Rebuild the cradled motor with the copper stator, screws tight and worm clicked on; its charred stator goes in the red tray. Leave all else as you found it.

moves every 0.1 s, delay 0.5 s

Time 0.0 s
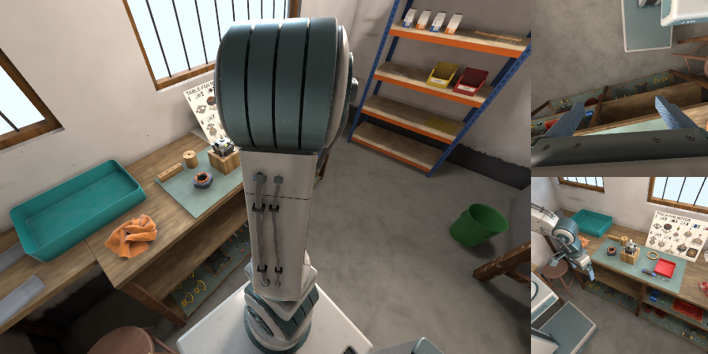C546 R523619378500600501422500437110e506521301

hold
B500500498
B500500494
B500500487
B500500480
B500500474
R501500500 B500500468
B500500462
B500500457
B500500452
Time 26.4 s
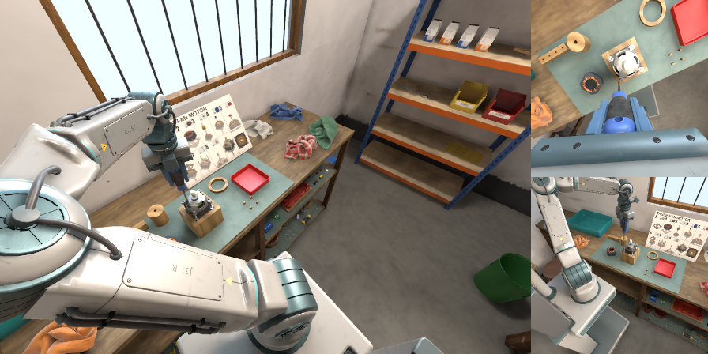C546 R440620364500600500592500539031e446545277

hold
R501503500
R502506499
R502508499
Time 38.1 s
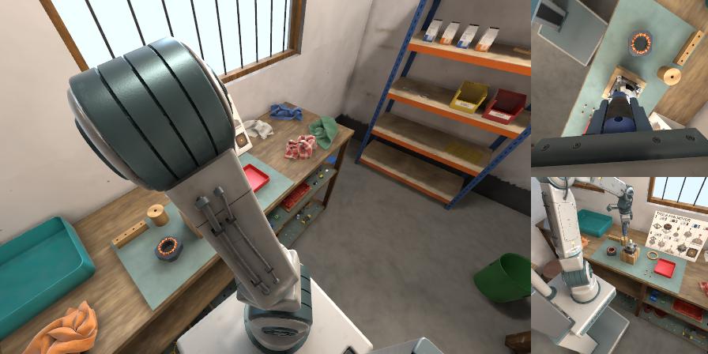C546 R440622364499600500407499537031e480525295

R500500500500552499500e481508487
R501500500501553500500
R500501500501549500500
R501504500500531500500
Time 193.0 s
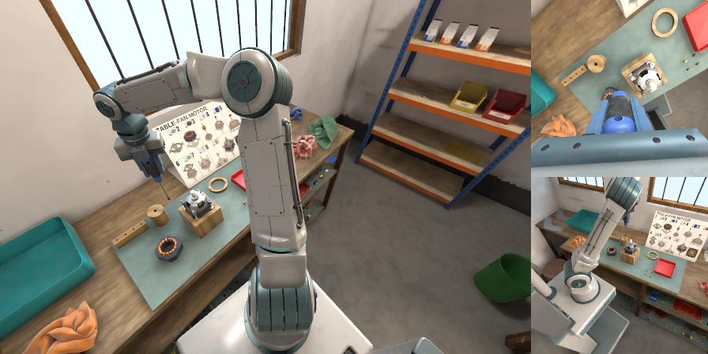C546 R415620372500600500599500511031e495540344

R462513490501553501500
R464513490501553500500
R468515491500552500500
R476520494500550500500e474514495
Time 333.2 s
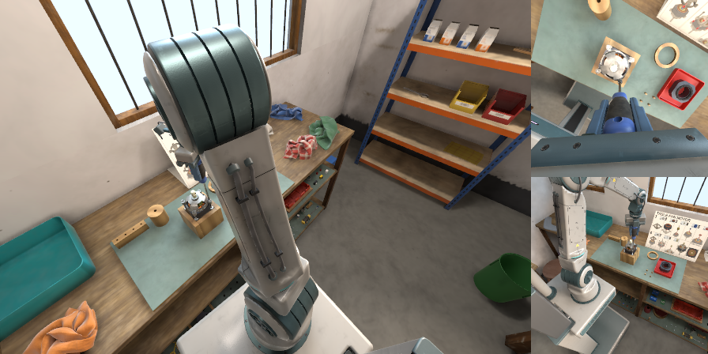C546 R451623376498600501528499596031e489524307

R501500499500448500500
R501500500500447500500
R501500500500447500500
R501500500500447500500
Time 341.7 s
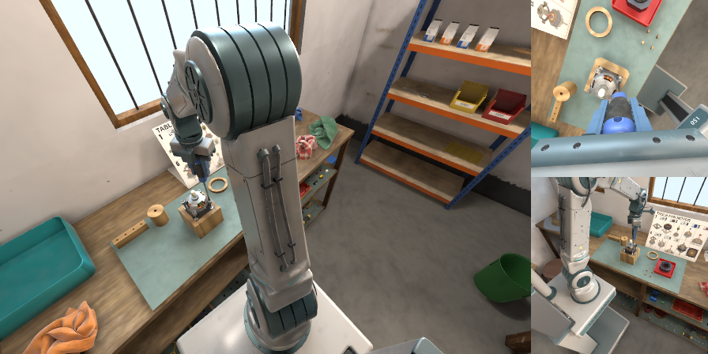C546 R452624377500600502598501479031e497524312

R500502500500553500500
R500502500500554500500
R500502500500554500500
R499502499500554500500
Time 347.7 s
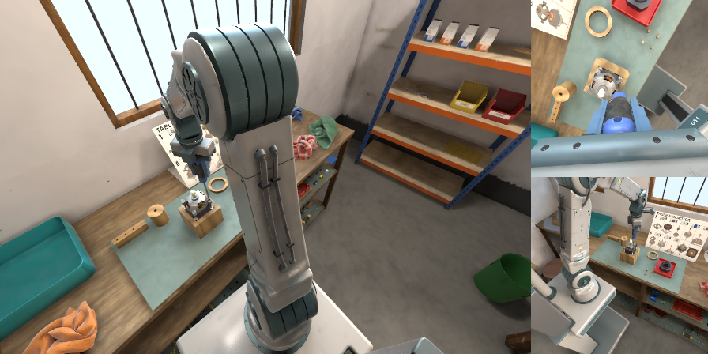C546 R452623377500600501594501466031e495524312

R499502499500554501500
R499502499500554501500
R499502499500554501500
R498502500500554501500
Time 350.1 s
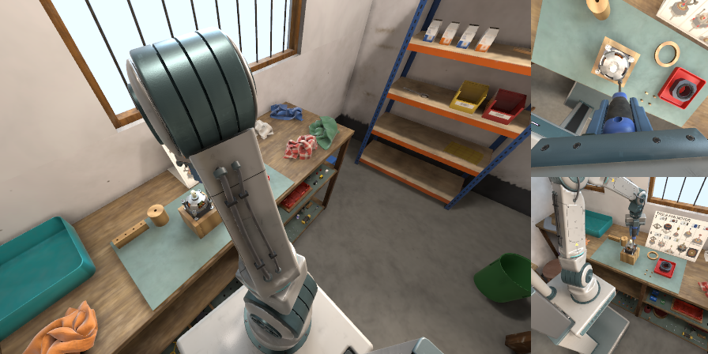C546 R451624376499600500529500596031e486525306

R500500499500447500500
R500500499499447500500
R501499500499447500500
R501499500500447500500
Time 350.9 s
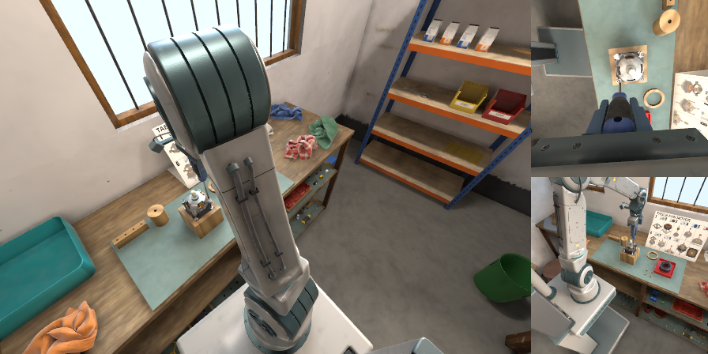C546 R451622376499600500415499553031e490524307

R500500500500448500500
R500500501500447500500
R501500501500447500500
R501500500500447500500
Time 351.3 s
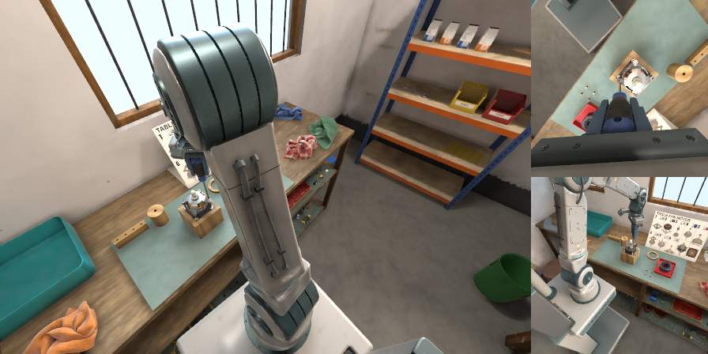C546 R452622376500600500403500476031e491524308

R500499500500447500500
R500499501500447500500
R500500501500447500500
R500500501500447500500
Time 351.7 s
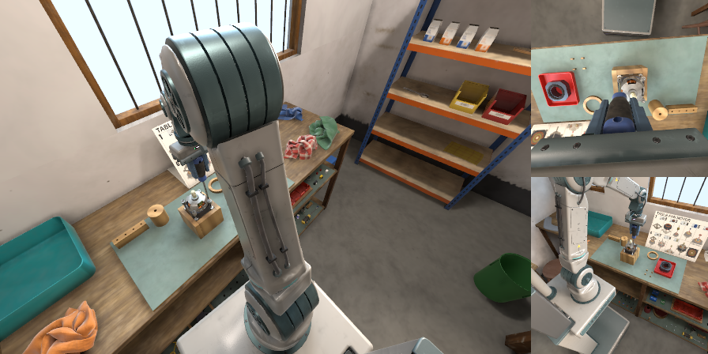C546 R452622376500600500458500409031e492524309

R500500500500447500500
R500499500500447500500
R500499501500447500500
R499500501500451501500
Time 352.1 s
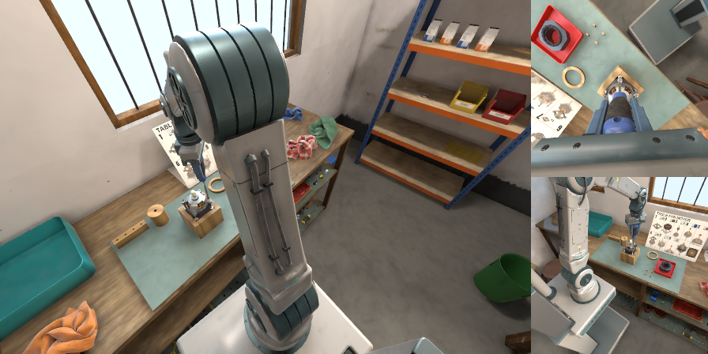C546 R452622377500600501526501404031e494524310

R499504500500470501500
R500507500500489500500
R500506499
hold
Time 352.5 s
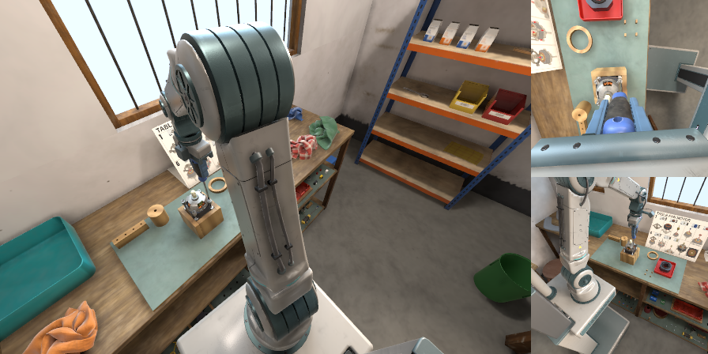C546 R452622377500600501592500460031e495524311

hold
R500502500500523500500
R500502500500545500500
R500502499500553500500
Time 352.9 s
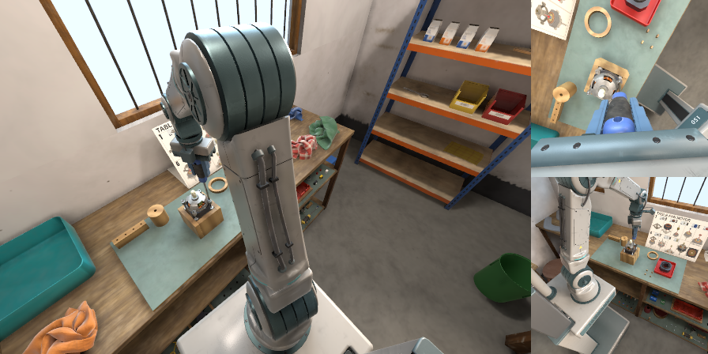C546 R452624377500600501597500478031e495524312

R500502499500554500500
R500502499500554501500
R500502499500554501500
R500502499500554501500
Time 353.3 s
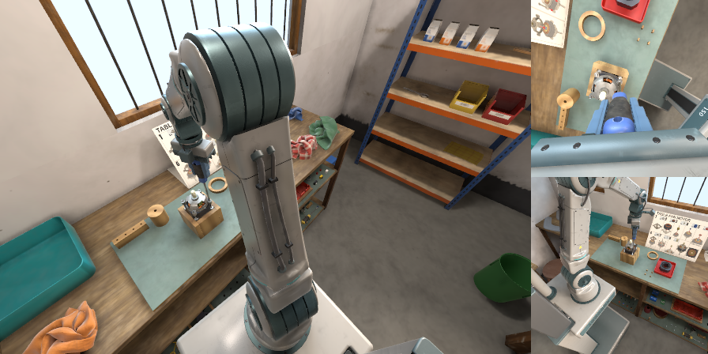C546 R452624377500600502585501448031e495524312

R499502500500554501500
R499502500500554501500
R499502500500554501500
R499502500500554501500
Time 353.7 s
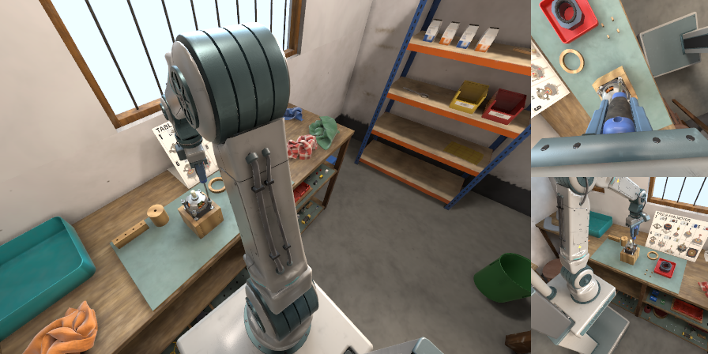C546 R452624376501600501522501403031e493524311

R498502500500554500500
R498502500501554500500
R498502500501554501500
R499502500501554501500
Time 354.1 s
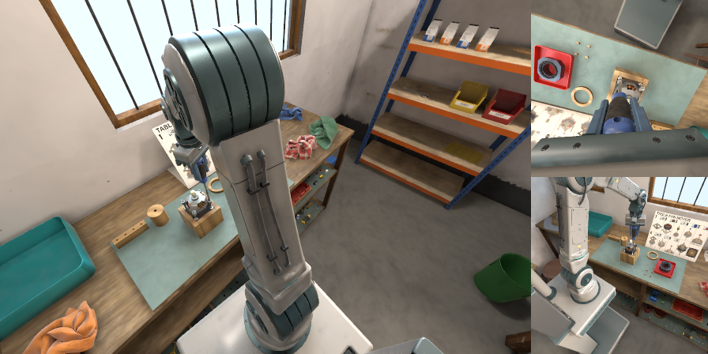C546 R452624376501600500446501416031e492524310

R499502500501555501500
R498502501501555501500
R498502501500554501500
R499502501500554501500e492501496
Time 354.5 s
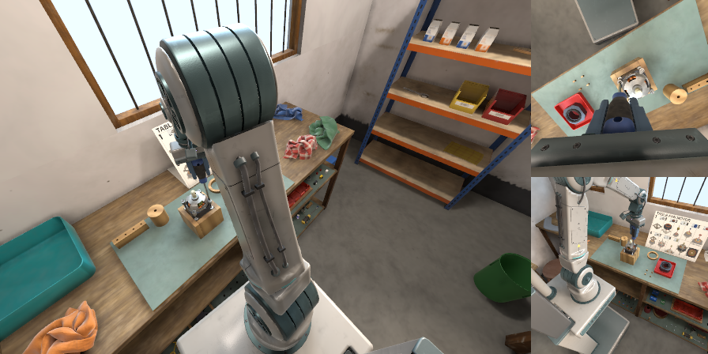C546 R452624376501600500402501480031e490524309

R499502501501554500500
R498502501501554500500
R499502502501554500500
R500502502500554501500
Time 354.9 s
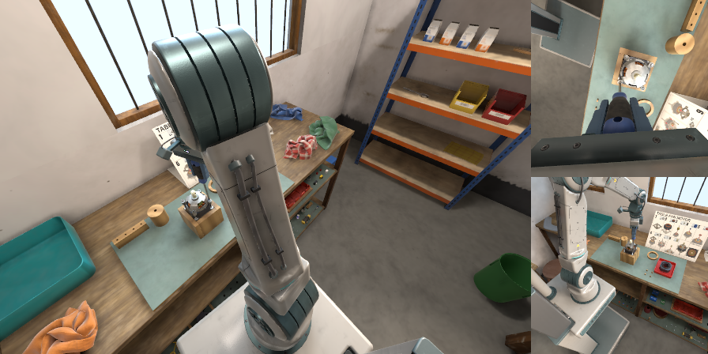C546 R451624376500600500418500557031e489524308

R500501501501551500500
R499498501501532500500
R500494501501508500500
R500494501500480501500
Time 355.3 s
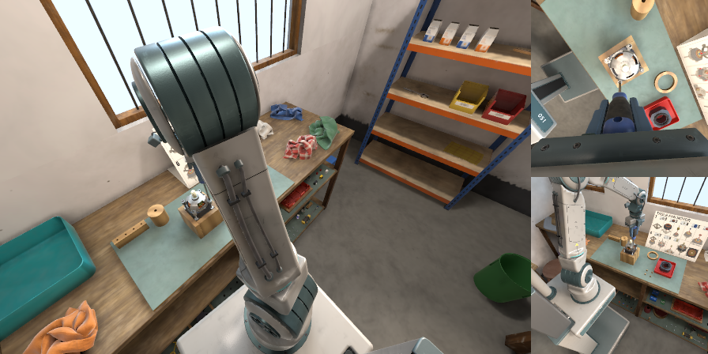C546 R451624376499600500494500600031e486525306

R501497499500458500500
R501500499500449500500
R500500499500448500500
R501499500500448500500
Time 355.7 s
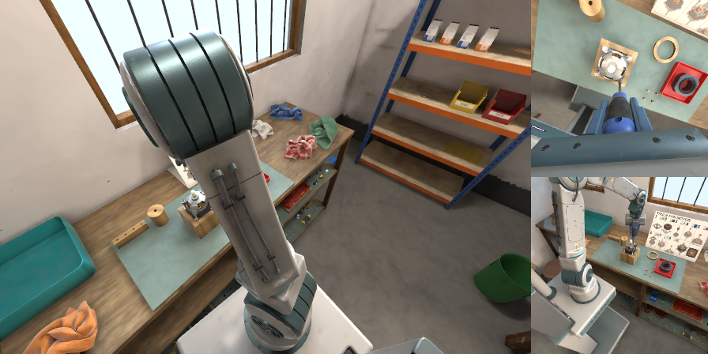C546 R451623376499600501529499596031e486525305

R501499500500447500500
R501500500499447500500
R501500500500447500500
R501500500500447500500
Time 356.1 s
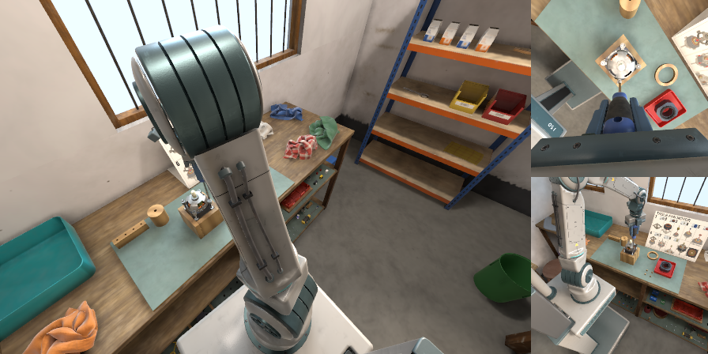C546 R451622376499600501452499588031e488524306

R501500499500447500500
R501500500500447500500
R501500501500447500500
R501499501500447500500
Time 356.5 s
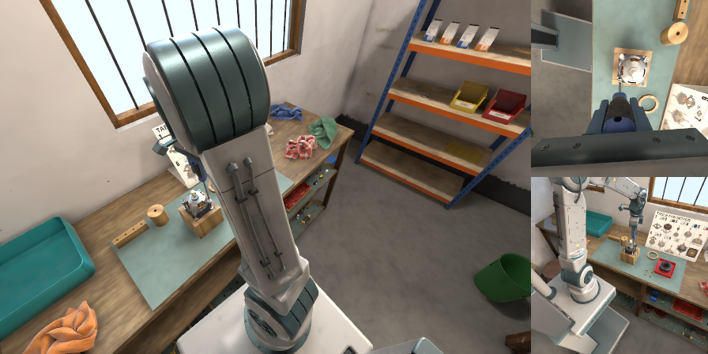C546 R452622376499600500404499526031e490524307

R501499500500447500500
R500500500500447500500
R500500501500448500500
R500500501500448500500
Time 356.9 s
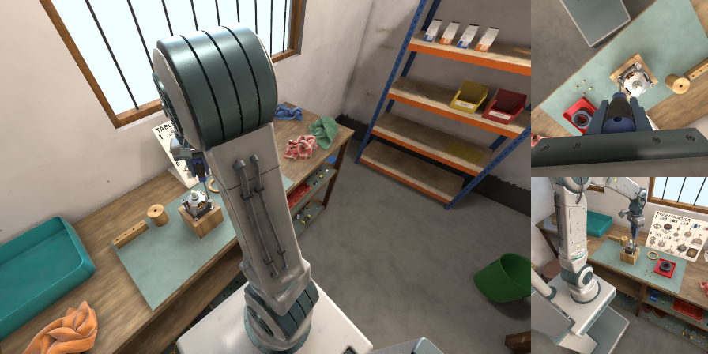C546 R452622376500600500409500458031e491524308

R500500501500447500500
R500500501500447500500
R500500501500447500500
R500500501500447500500
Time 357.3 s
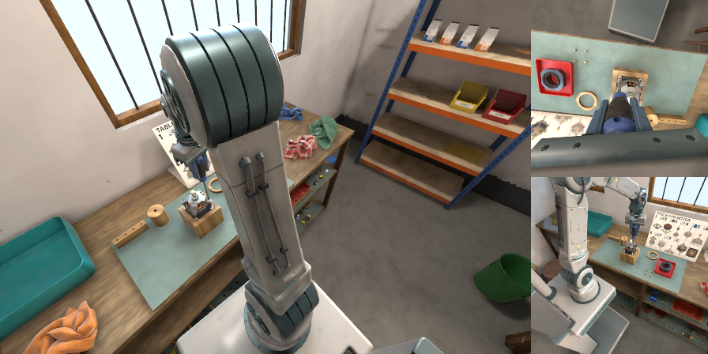C546 R452622376500600500466501406031e492524309

R499499500500447501500
R499499500500447501500
R500500500501451500500
R500504500501469500500
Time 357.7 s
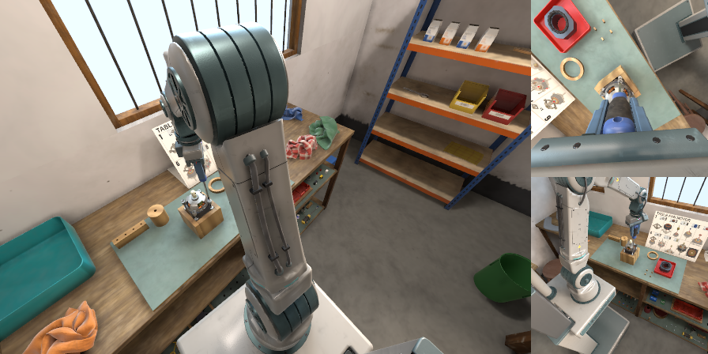C546 R452622377501600501544501410031e494524310

R500507500500489500500
R500505500
hold
R500502500
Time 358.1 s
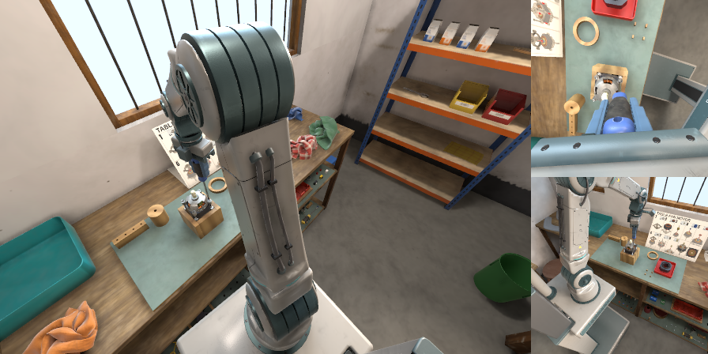C546 R452622377500600502594501467031e495524311

hold
R500502500500504500500
R500502500500522500500
R501502499500543500500
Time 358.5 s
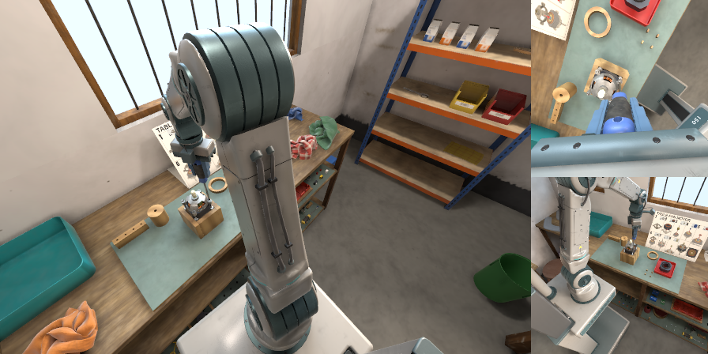C546 R452624377500600501597501477031e495524312

R501502499500552500500
R501502499500554500500
R500502499500554500500
R500502499500554500500
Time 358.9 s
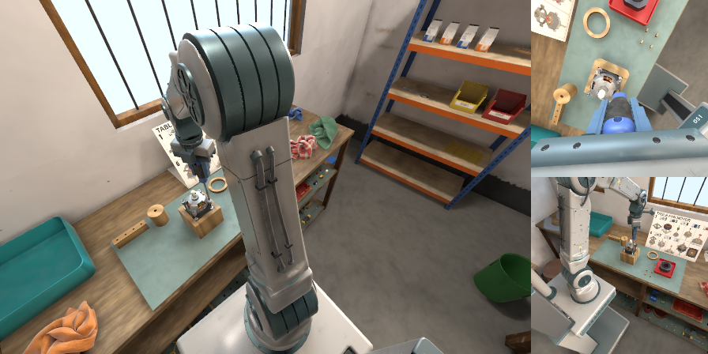C546 R452624377500600502593501464031e495524312

R500502499500554500500
R500502499500554500500
R500502499500555500500
R500502499500555500500
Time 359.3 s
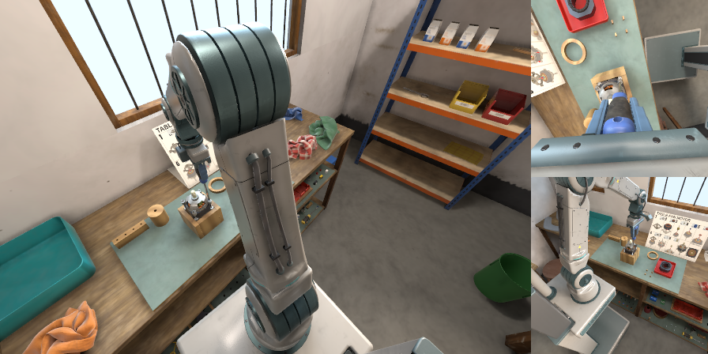C546 R452624376501600502531501405031e494524310

R500502499500554500500
R500502499500554500500
R500502499500554500500
R500502500500554500500
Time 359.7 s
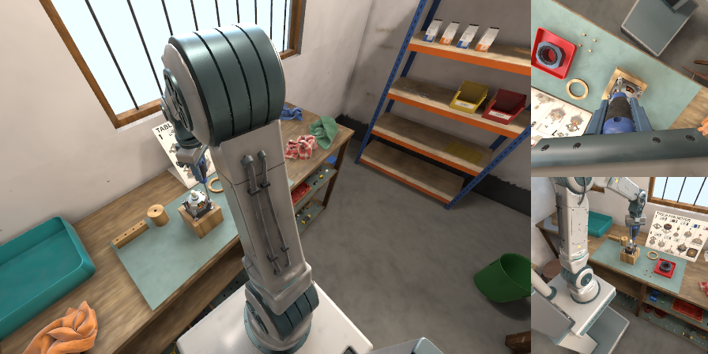C546 R452624376501600501453501412031e492524310

R499502500499554500500e492501497
R499502500500555500500
R499502499500555500500
R499502500500554500500
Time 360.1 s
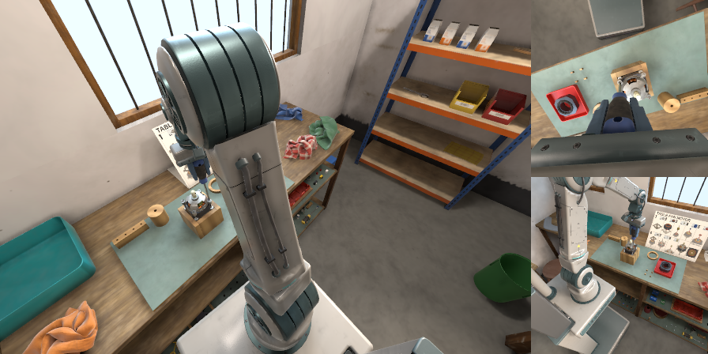C546 R452624375500600500407500462031e491524309

R499502500499554500500
R499502500499554500500
R499502500500554500500
R499502500500554500500
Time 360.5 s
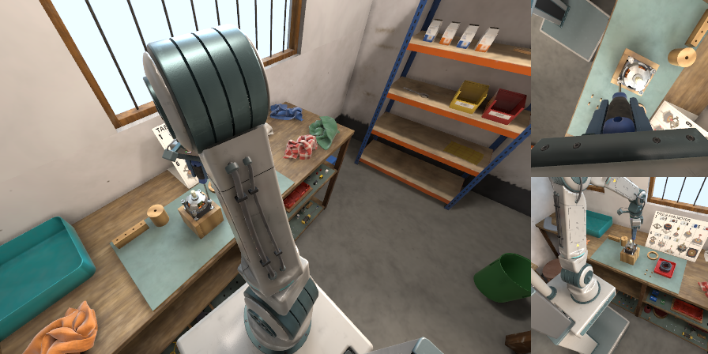C546 R452624375499600500409499541031e489524307

R499502501500555500500
R500501501500551500500
R500498500500532500500
R500494500500508500500
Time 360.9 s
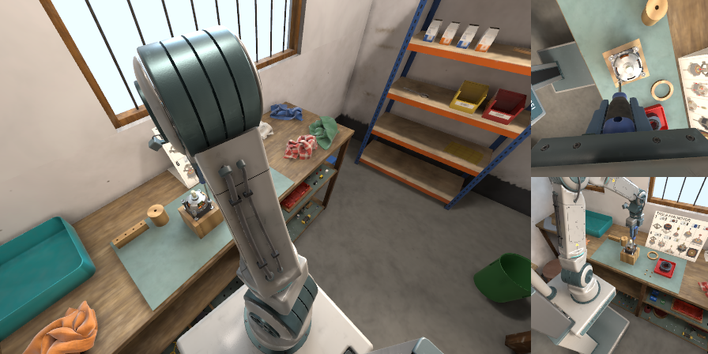C546 R451624376499600501475499597031e487524306

R500494500500480500500
R501497500499459500500
R501500500499449500500
R501500499500447500500
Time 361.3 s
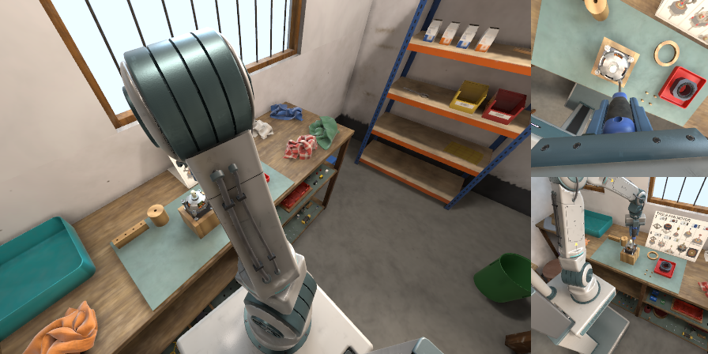C546 R451624376499600501531499595031e485525305

R501499498500447500500
R501499499500447500500
R501500500500447500500
R501500500499447500500
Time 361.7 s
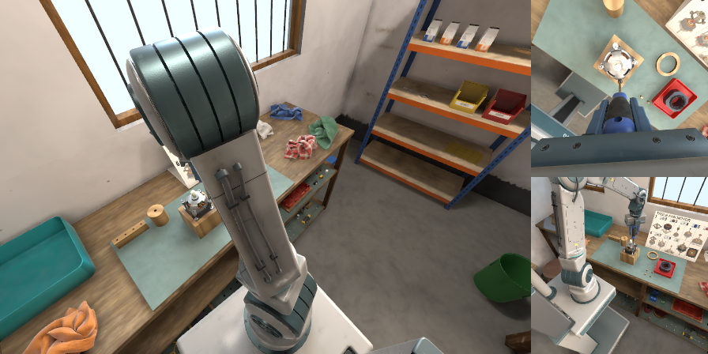C546 R452623376499600500472500596031e487524306

R501500500499448500500
R501500501500448500500
R502500500500447500500
R502499500500447500500
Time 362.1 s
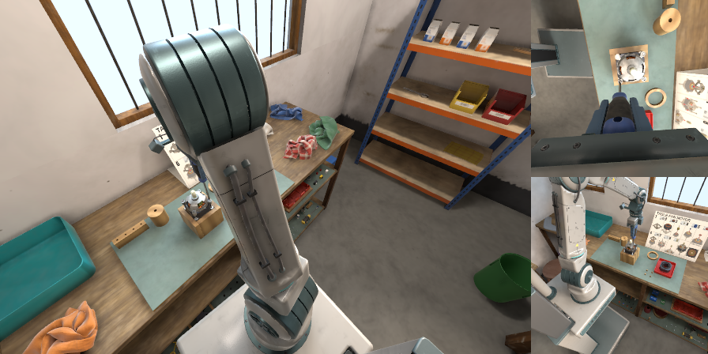C546 R452623375500600500416500555031e489524306

R501499501500447500500
R500500501500447500500
R500500501500447500500
R500500501500447500500
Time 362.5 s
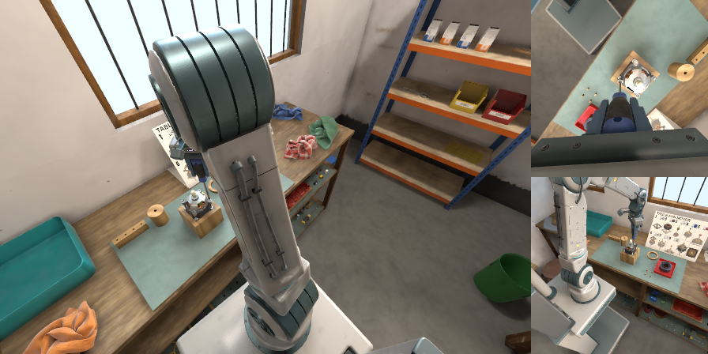C546 R452623376500600500402500479031e491524308

R500500501500447500500
R500500501500447500500
R500500501500447500500
R499499501500447500500
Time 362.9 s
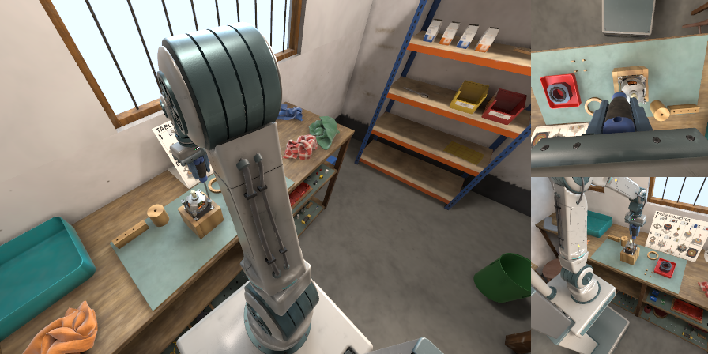C546 R453622376501600501456501410031e492524309

R499499501500447500500
R499499501500448500500
R499500501500448501500
R499501500500451501500
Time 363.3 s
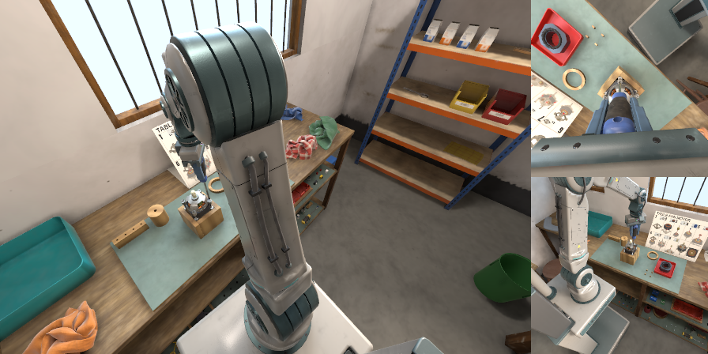C546 R453623376501600501524501403031e493524309

R500504500500469500500
R500506500500489500500
R500505500500498500500
hold
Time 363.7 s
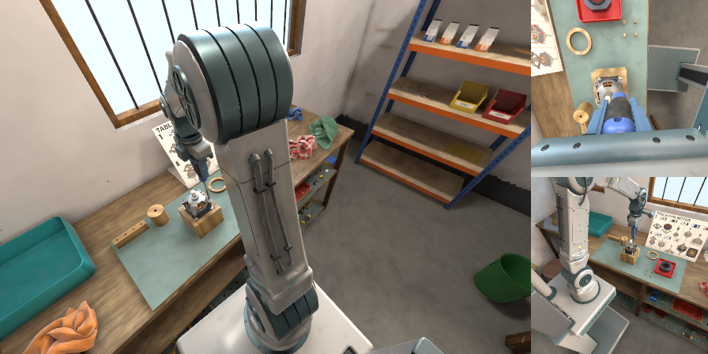C546 R452622377499600502591501457031e495524310

hold
R500502500500523500500
R500502500500546500500
R500502500500555500500
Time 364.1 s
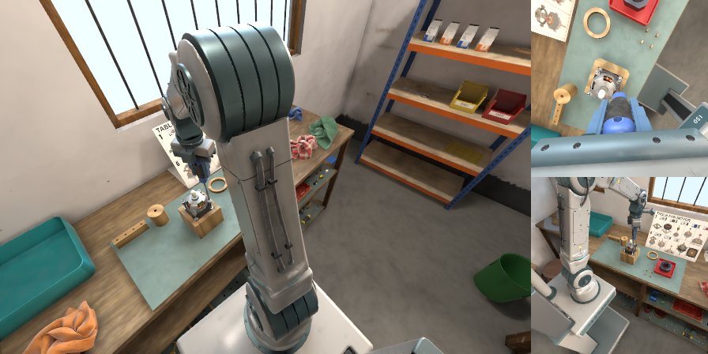C546 R452624377499600502597501475031e495524311

R501502500500556500500
R501502499500556500500e493500496
R501503499500556500500
R500503499500556500500
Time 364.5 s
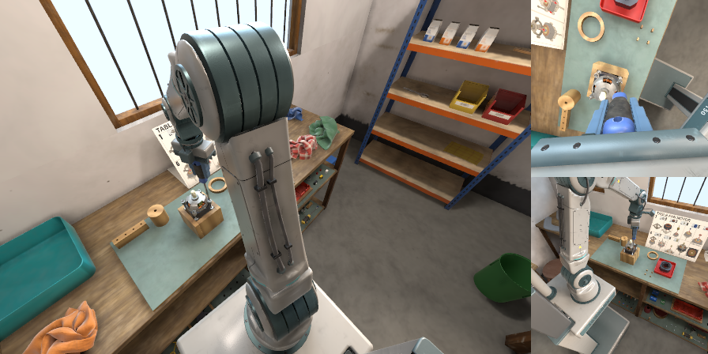C546 R452624377500600502578501437031e494524311

R500503499500556500500
R500503499500556500500
R500503499500556500500
R500503499500556500500
